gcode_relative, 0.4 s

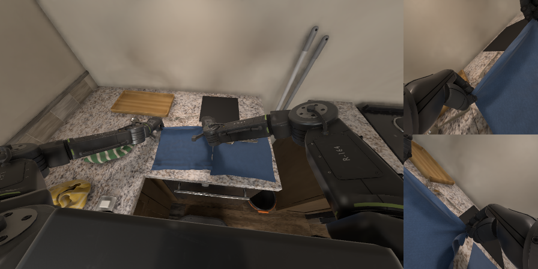R 568 37 982, 30 7 -95, 93 22 31, 0, tips 15 46 99, 19 51 107, 3 40 102, -10 40 103, -24 42 92. L 556 271 963, 30 -5 -95, -94 14 -31, 0, tips 14 -38 103, 19 -46 107, 5 -41 104, -11 -38 103, -23 -39 92. Base. Head 6 54. Camera 127 9 1541, 58 6 -81, 10 -100 0

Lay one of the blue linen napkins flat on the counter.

T1 G91 G1 X21.8 Y6.7 Z-24.5 A-0.6 B2.9 C-0.9 S0.0
T2 G91 G1 X13.2 Y6.5 Z-15.5 A0.8 B2.8 C0.1 S0.0
